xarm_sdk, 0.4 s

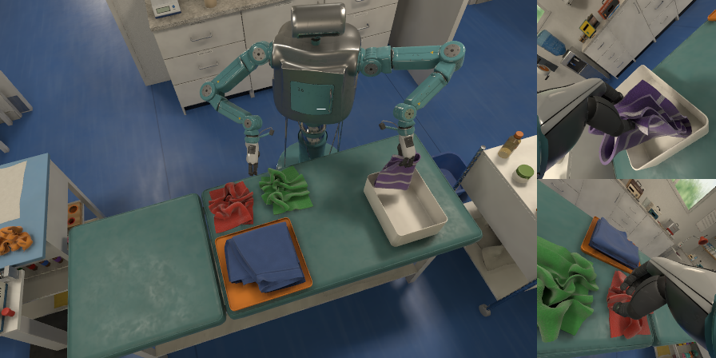R 464 -210 846, 10 1 -99, 99 6 10, 27, tips 15 26 124, 21 68 125, 4 68 125. L 394 422 951, -3 -1 -100, -88 -48 3, 6, tips 10 -35 124, 22 -54 125, 4 -58 125. Base. Camera 1376 145 2253, -52 -17 -84, -21 98 -7
right.set_servo_cartesian([464.2, -210.5, 846.1, 174.1, -0.3, 93.3])
right.set_gripper_position(243)
right.move_thumb(15.2, 25.8, 124.4)
right.move_index(21.1, 68.0, 125.2)
right.move_middle(4.2, 68.5, 125.0)
left.set_servo_cartesian([393.7, 421.9, 951.1, 178.2, 0.0, -61.3])
left.set_gripper_position(55)
left.move_thumb(9.7, -35.1, 123.9)
left.move_index(21.9, -54.4, 124.6)
left.move_middle(4.2, -58.3, 125.2)
base.move(0.0, 0.0, 0.0)

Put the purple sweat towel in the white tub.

right.set_servo_cartesian([464.1, -210.5, 846.1, 174.1, -0.3, 93.3])
right.move_thumb(15.2, 25.6, 124.4)
right.move_index(21.1, 67.8, 125.2)
left.set_servo_cartesian([391.7, 421.3, 940.5, 177.7, -0.1, -61.4])
left.set_gripper_position(0)
left.move_thumb(19.1, -67.5, 109.2)
left.move_index(19.5, -36.9, 116.0)
left.move_middle(4.6, -46.6, 119.9)
